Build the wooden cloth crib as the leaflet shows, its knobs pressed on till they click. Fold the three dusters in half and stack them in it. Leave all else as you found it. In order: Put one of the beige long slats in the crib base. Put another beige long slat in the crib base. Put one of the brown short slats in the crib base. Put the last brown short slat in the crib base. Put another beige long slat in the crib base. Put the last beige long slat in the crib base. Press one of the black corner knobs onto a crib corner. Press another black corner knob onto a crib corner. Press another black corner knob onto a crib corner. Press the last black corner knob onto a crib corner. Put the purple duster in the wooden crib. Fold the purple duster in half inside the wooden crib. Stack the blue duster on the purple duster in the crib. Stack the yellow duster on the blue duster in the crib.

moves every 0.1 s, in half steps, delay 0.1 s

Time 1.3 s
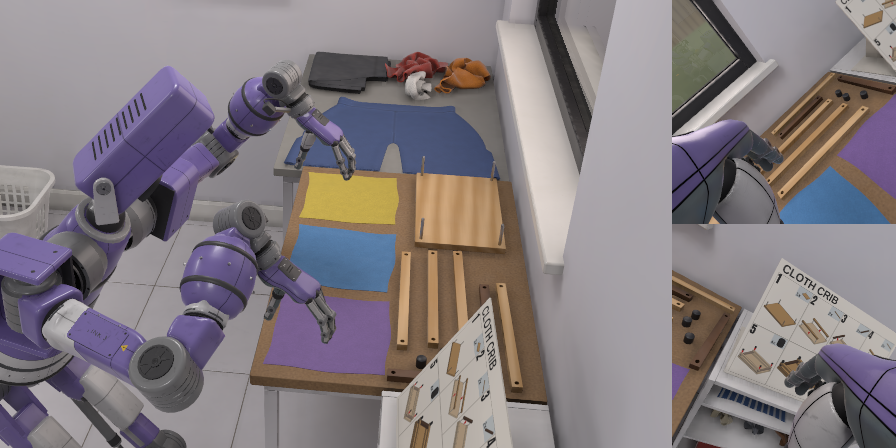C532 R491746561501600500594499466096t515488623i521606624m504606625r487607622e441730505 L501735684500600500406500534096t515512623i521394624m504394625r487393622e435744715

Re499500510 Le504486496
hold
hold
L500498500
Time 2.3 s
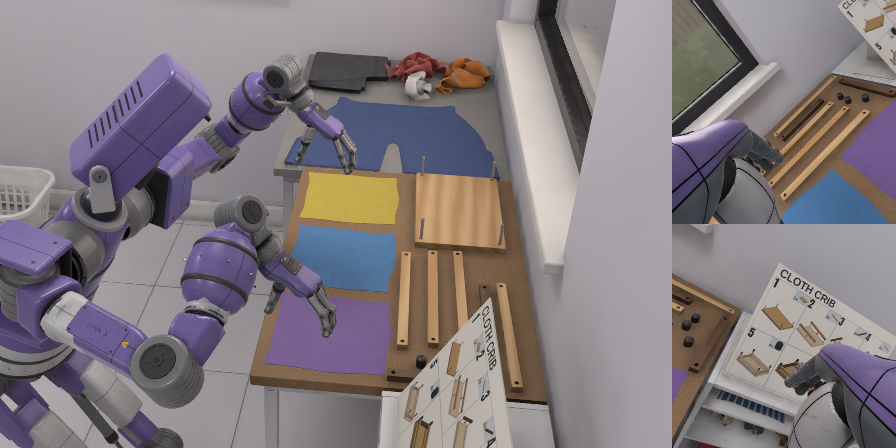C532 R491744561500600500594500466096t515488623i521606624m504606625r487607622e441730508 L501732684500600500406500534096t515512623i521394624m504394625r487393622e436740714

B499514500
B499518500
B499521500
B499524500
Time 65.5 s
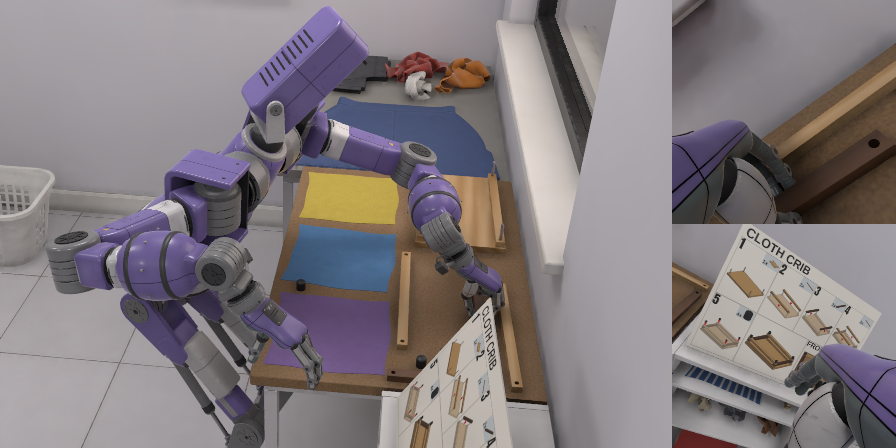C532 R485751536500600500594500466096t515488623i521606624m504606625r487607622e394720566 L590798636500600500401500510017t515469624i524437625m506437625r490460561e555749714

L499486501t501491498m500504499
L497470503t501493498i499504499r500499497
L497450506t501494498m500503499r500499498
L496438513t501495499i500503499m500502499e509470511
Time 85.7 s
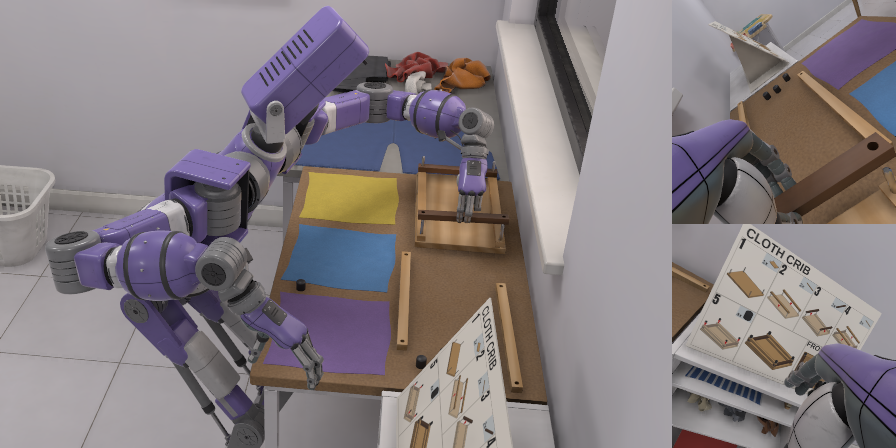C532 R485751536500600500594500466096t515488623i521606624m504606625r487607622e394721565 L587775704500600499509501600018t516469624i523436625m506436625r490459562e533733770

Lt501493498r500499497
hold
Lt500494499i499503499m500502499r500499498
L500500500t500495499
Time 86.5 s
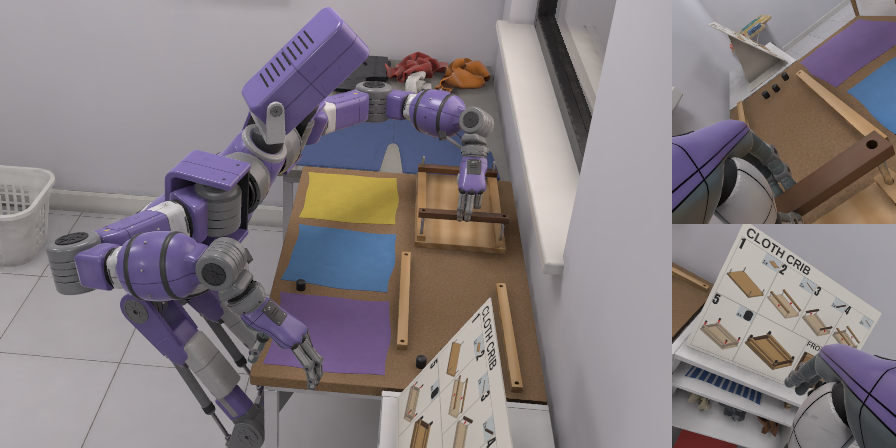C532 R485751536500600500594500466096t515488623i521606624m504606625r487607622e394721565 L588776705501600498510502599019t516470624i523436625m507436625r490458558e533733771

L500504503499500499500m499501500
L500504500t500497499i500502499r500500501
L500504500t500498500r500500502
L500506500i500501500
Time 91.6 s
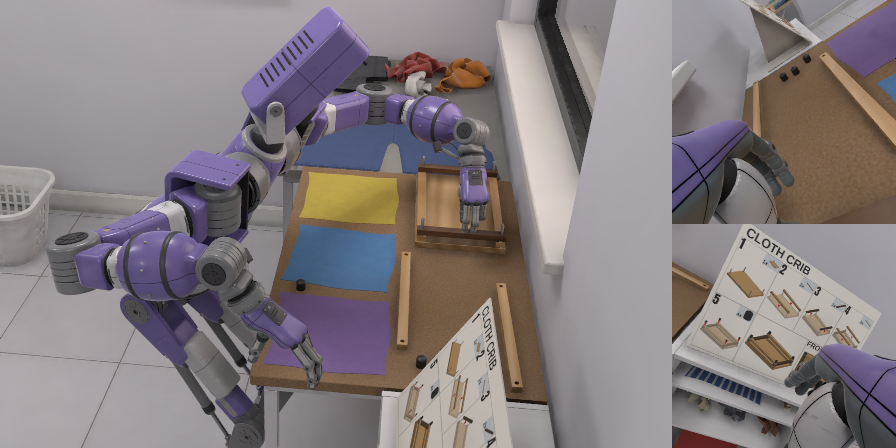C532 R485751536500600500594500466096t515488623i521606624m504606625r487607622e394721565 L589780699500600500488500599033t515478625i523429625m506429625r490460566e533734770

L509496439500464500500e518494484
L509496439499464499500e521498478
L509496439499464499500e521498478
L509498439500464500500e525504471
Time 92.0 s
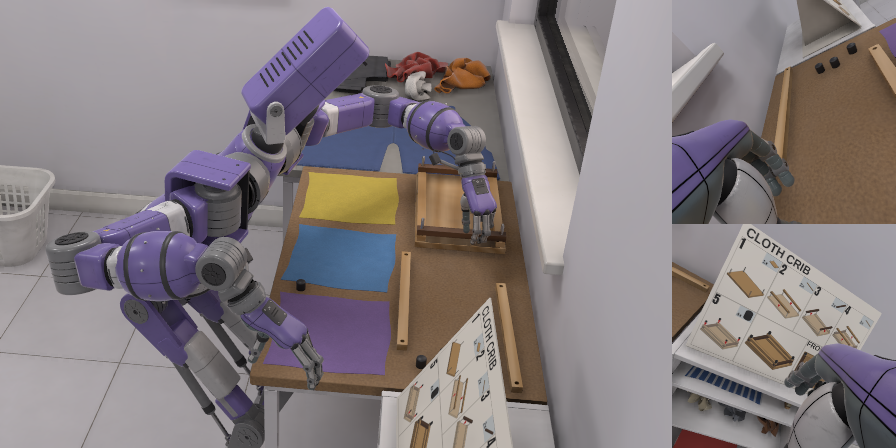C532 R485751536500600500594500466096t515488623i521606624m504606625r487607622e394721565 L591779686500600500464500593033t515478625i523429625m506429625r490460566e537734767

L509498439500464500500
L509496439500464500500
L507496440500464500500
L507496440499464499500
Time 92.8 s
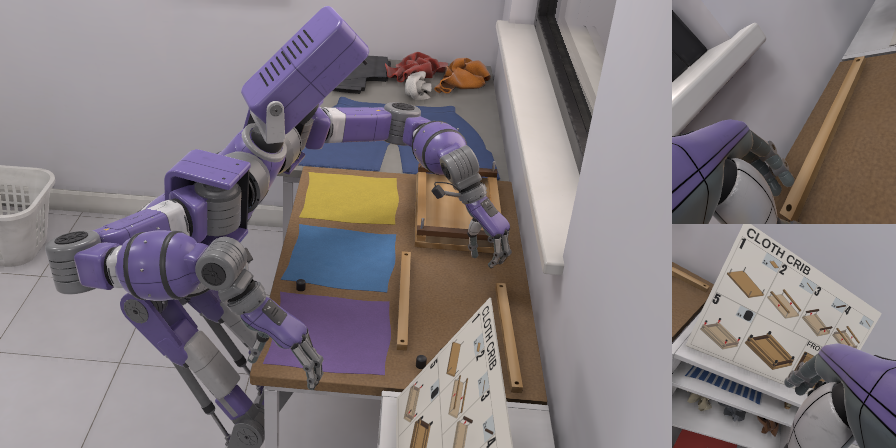C532 R485751536500600500594500466096t515488623i521606624m504606625r487607622e394720565 L595779661500600500422500563033t515478625i523429625m506429625r490460566e549737748

L515518420500464500500e531510410
L515520418500464500500e526508406
L517518416499464499500
L517518419499464499500
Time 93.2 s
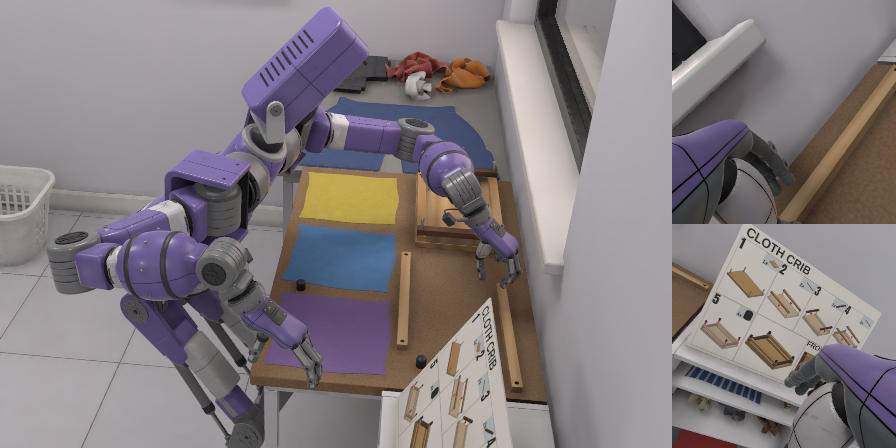C532 R485751536500600500594500466096t515488623i521606624m504606625r487607622e394721565 L598782644499600500409499541033t515478625i523429625m506429625r490460566e556740730

L517518419501464499500
L515522420501466499500
L514524430500470500500
L513530449500478500500
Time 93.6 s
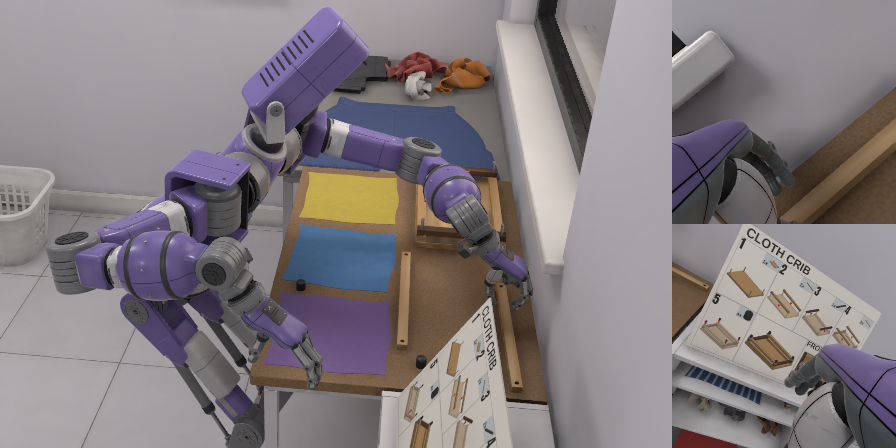C532 R485751536500600500594500466096t515488623i521606624m504606625r487607622e394721565 L601786628500600500402500518033t515478625i523429625m506429625r490460566e557742708

L512532464499484499500
L509528476500490497500
L507516487
hold
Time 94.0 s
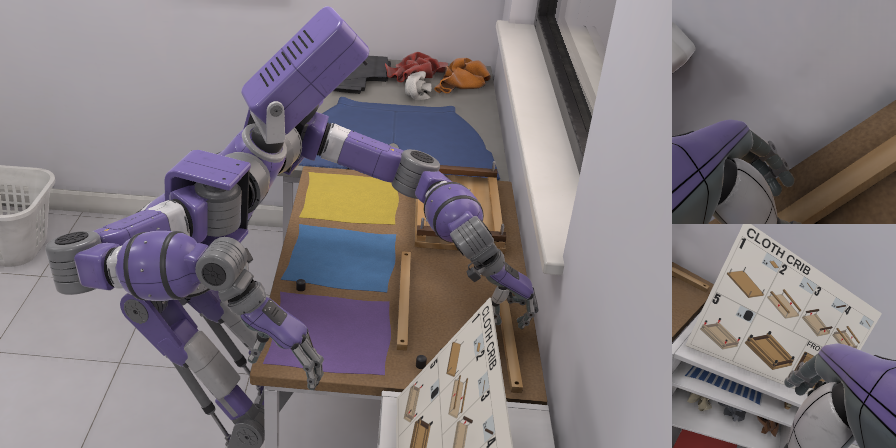C532 R485751536500600500594500466096t515488623i521606624m504606625r487607622e394721565 L604792621500600500400500507033t515478625i523429625m506429625r490460566e555744696

hold
L499500501
hold
L500504500
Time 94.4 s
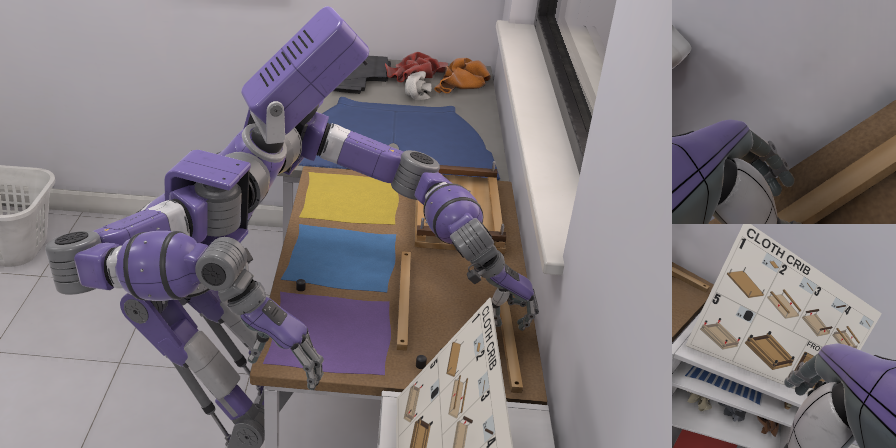C532 R485751536500600500594500466096t515488623i521606624m504606625r487607622e394721565 L604792621500600500400500507033t515478625i523429625m506429625r490460566e554744695

L500510500
L499516499499500501500
L499520499e499502501
L499520499
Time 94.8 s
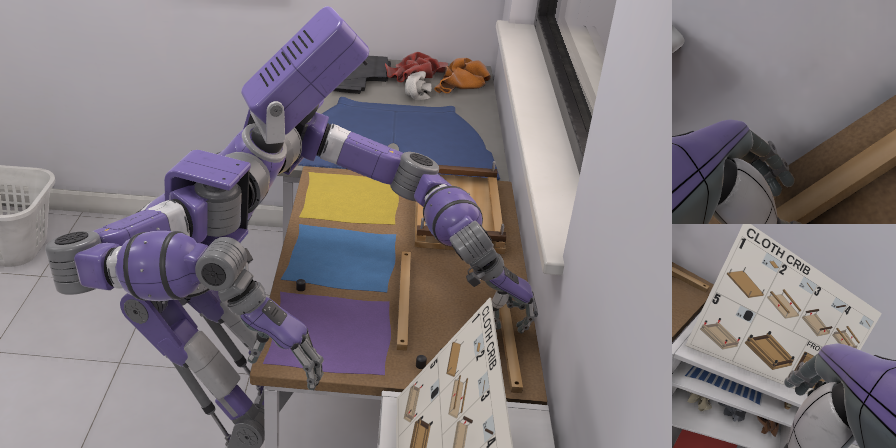C532 R485751536500600500594500466096t515488623i521606624m504606625r487607622e394721565 L603794620500600500400500507033t515478625i523429625m506429625r490460566e554745695

L500518500
L500518500
L500512500
L500506500
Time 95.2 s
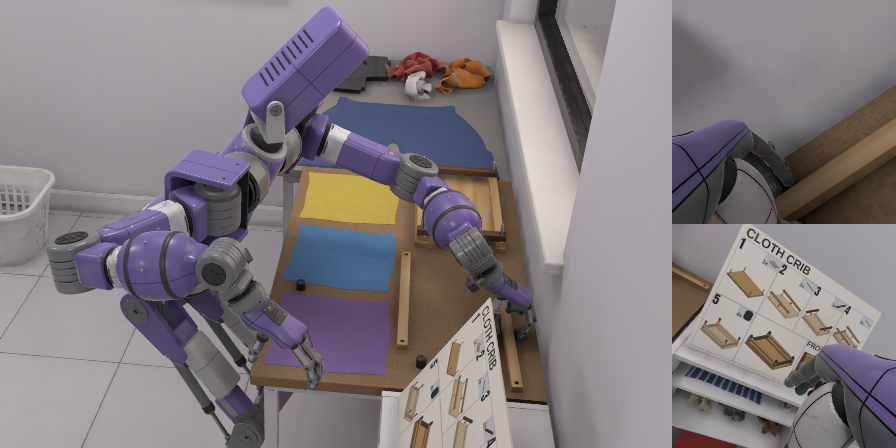C532 R485751536500600500594500466096t515488623i521606624m504606625r487607622e394720565 L603798620500600500400500507033t515478625i523429625m506429625r490460566e554746694

hold
Lt500495499i500502500m500503500
Lt500493499i500504500m500505500
hold
Lt500496500i500504500m501505500
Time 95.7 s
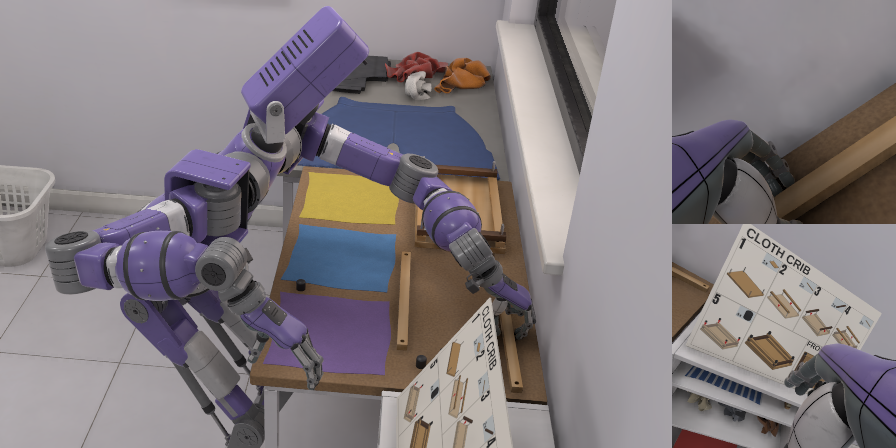C532 R485751536500600500594500466096t515488623i521606624m504606625r487607622e394720565 L603798620500600500400500507029t515475624i523430625m506431625r490460566e554746694

Li500504500
Lt500495499i500502500m500504499
Lt502478492i499510497m499510495r500500498
Lt503474490i499511496m499512494r500500497
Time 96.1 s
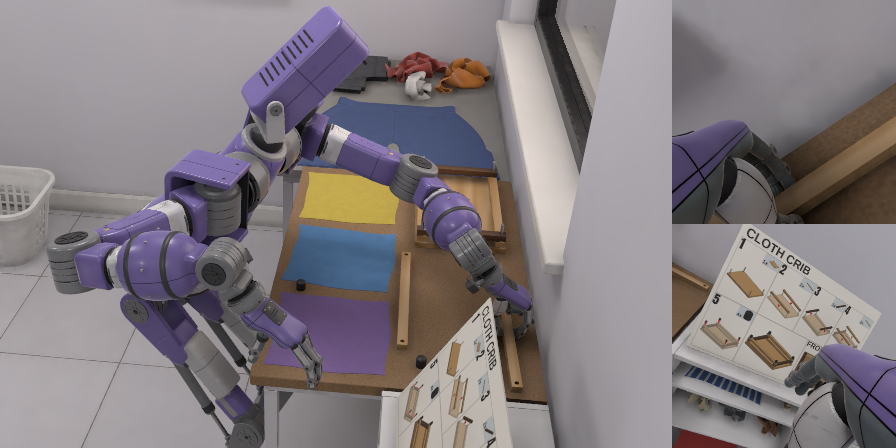C532 R485751536500600500594500466096t515488623i521606624m504606625r487607622e394720565 L603798620500600500400500507021t515471624i523435625m507435625r490460566e554746694

Lt503476491i499512496m499513494
Lt502478492m500513495r500500497
Lt502479493i498511497m500512496r500500497
Lt502481493i498509497m500511496
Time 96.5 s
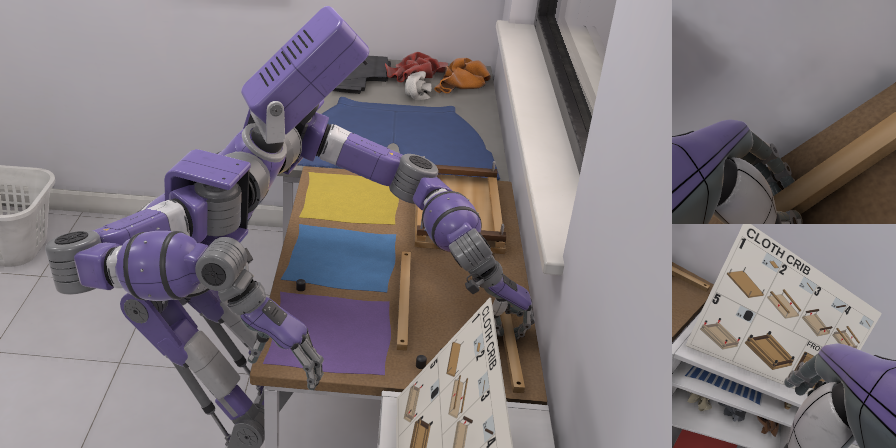C532 R485751536500600500594500466096t515488623i521606624m504606625r487607622e394720565 L603799620500600500400500507016t515468623i524436625m506436624r490460563e554747694

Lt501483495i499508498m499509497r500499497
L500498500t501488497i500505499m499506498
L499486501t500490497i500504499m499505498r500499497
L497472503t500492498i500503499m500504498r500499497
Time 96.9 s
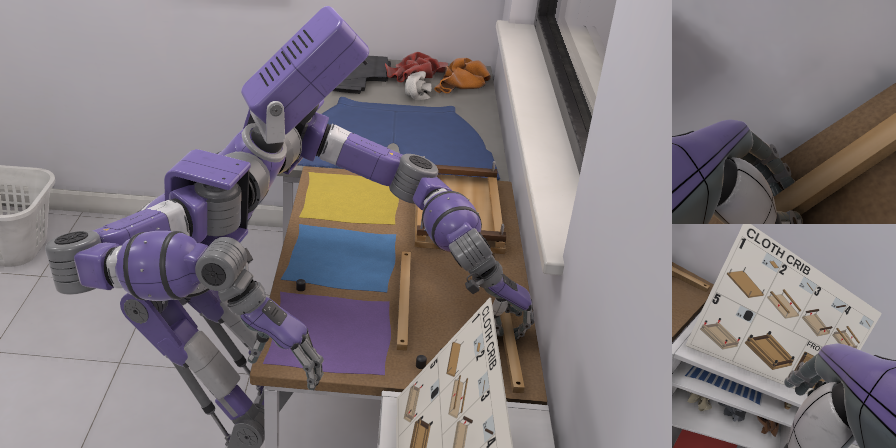C532 R485751536500600500594500466096t515488623i521606624m504606625r487607622e394720565 L603798620500600500400500507017t515468624i523436625m506436625r490459559e554746694

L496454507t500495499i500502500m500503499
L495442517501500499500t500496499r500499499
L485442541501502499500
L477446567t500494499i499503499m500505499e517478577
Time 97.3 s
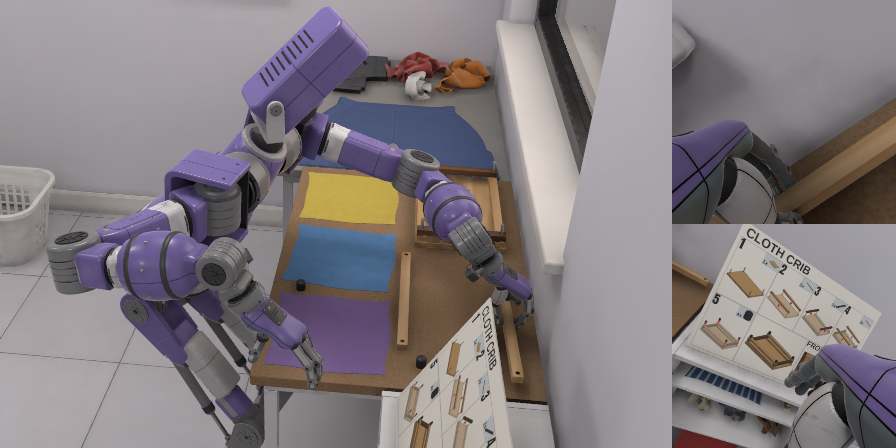C532 R485751536500600500594500466096t515488623i521606624m504606625r487607622e394720565 L603790622500600500400500507019t515469624i524435625m506436625r490458556e555743697

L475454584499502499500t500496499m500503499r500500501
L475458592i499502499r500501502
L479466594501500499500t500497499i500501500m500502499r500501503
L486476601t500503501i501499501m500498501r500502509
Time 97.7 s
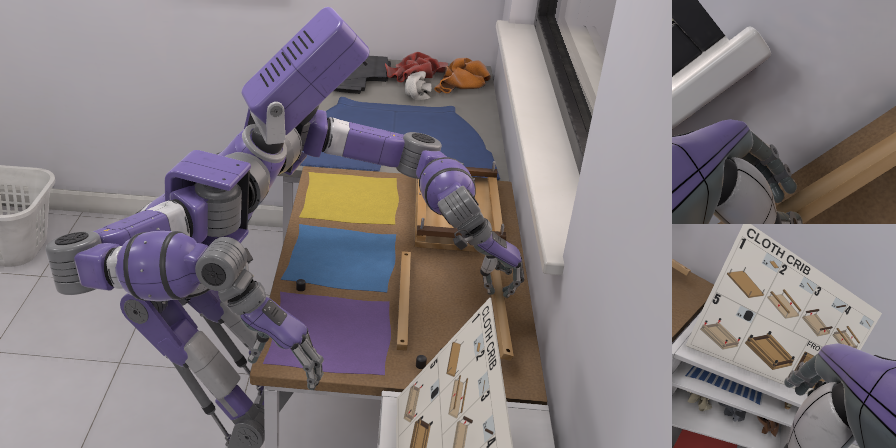C532 R485751536500600500594500466096t515488623i521606624m504606625r487607622e394721565 L598780637502600499400502509014t515467624i523438625m506438625r490458557e558740714

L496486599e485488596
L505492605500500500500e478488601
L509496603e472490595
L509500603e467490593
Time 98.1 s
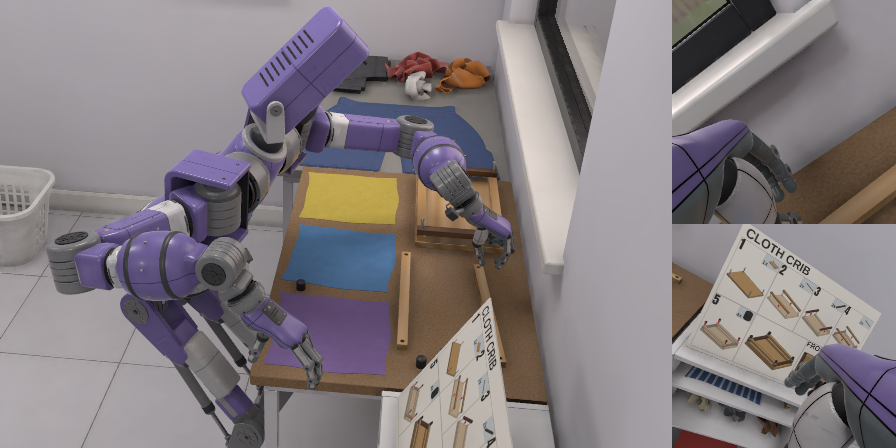C532 R485751536500600500594500466096t515488623i521606624m504606625r487607622e394721565 L597776658503600500400503509018t515470624i524437626m506437625r490460566e555738734

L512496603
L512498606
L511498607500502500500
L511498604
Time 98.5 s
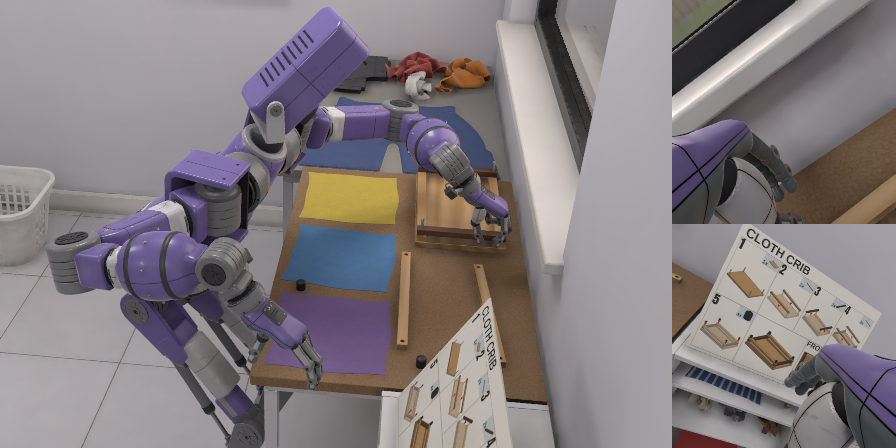C532 R485751536500600500594500466096t515488623i521606624m504606625r487607622e394721565 L599776679503600500400503509018t515470625i524437626m506436626r490460566e547736753

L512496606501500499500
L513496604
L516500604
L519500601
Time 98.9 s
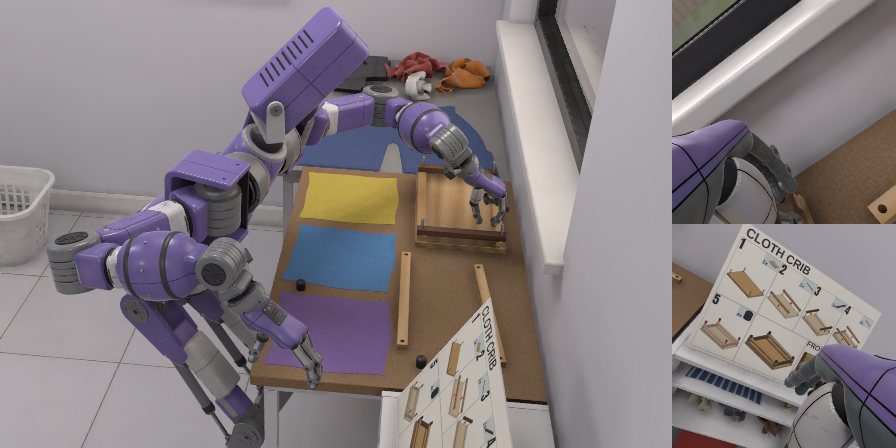C532 R485751536500600500594500466096t515488623i521606624m504606625r487607622e394721565 L601775701504600500401504509018t515470625i524437626m506436626r490460566e535733768

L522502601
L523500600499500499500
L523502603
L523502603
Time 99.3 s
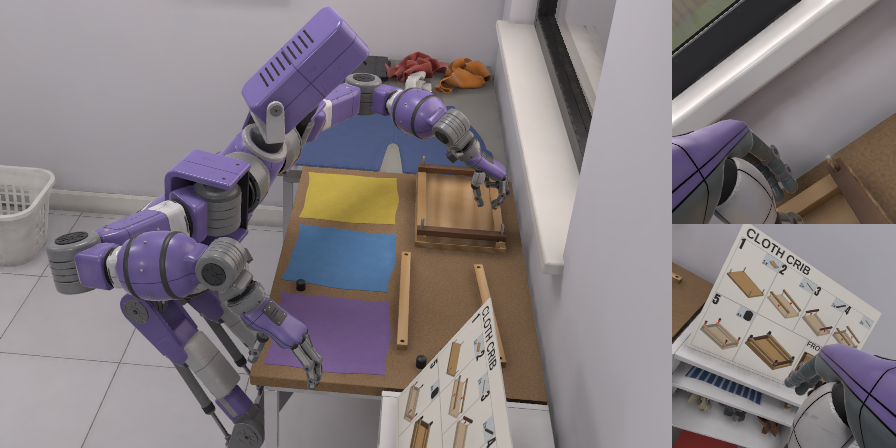C532 R485751536500600500594500466096t515488623i521606624m504606625r487607622e394721565 L605775721504600500401504510018t515470625i524437626m506436626r490460566e525730777

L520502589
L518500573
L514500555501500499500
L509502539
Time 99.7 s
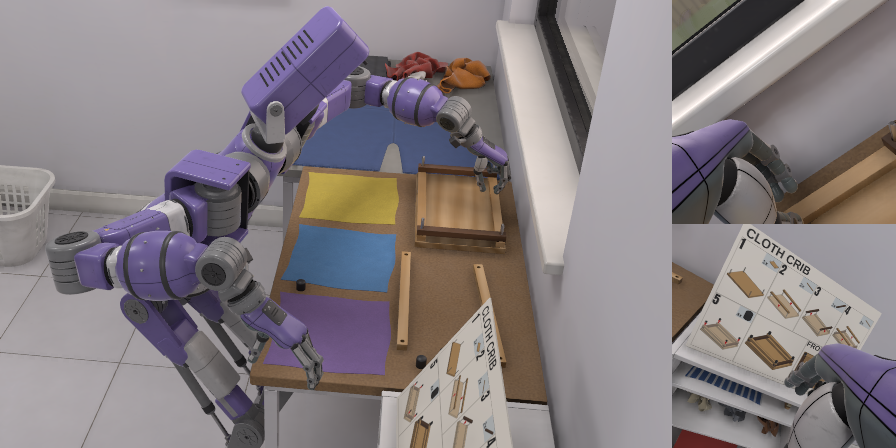C532 R485751536500600500594500466096t515488623i521606624m504606625r487607622e394721565 L610776740504600499401504510018t515470625i524437626m506436626r490460566e519727781

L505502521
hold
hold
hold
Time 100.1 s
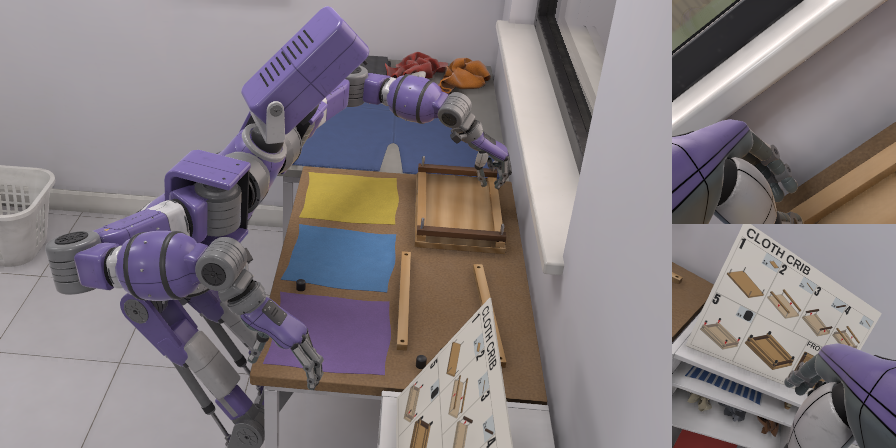C532 R485751536500600500594500466096t515488623i521606624m504606625r487607622e394721565 L611776745505600500401505510018t515470625i524437626m506436626r490460566e517726782

L494498486t500505500i500495500m500495500
L488496469499500501500t500508500i500492500m500492500
L482496449500498503500
L477494437500498503500
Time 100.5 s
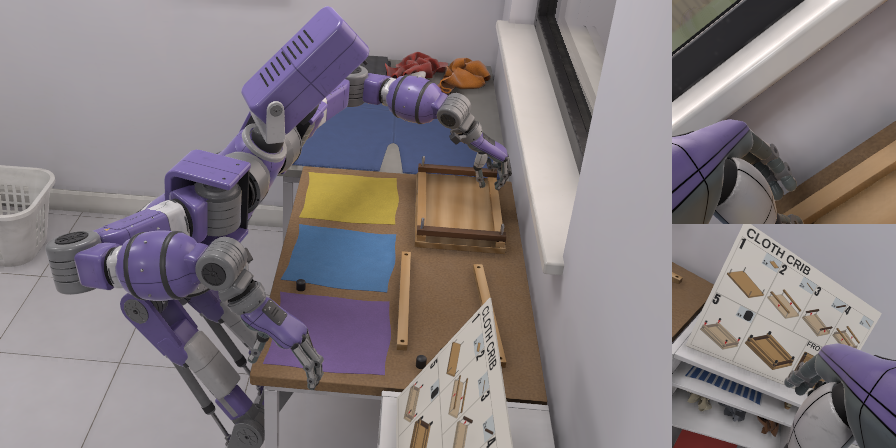C532 R485751536500600500594500466096t515488623i521606624m504606625r487607622e394721565 L610776743504600499401504510026t515474625i524433626m506432626r490460566e517727782

L470494416500498506500
L465494403500498506500e535504481
L468496392500496506500e546510469
L475496393e553514462
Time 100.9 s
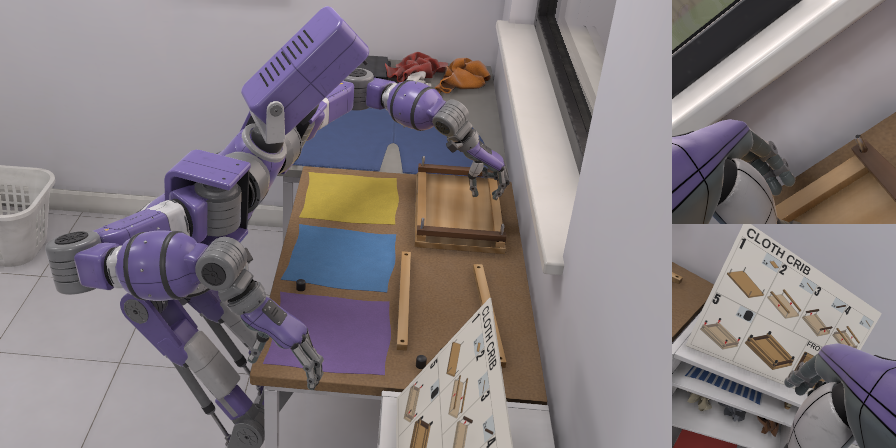C532 R485751536500600500594500466096t515488623i521606624m504606625r487607622e394721565 L604775727501600500400501508034t515478625i524429626m506429626r490460566e522728779

L482506391500498503500
L488506389500498500500
L491506388500496500500
L491506388
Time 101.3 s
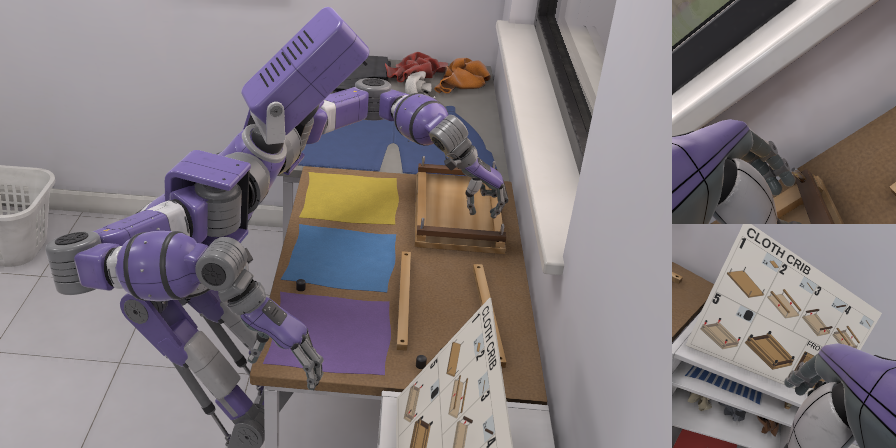C532 R485751536500600500594500466096t515488623i521606624m504606625r487607622e394721565 L600775704500600500400500506034t515478625i524429626m506428626r490460566e534732770

L492508387500496500500
L492508390e556514415
L491508388500498500500e552512408
L491510388500498500500e546512403
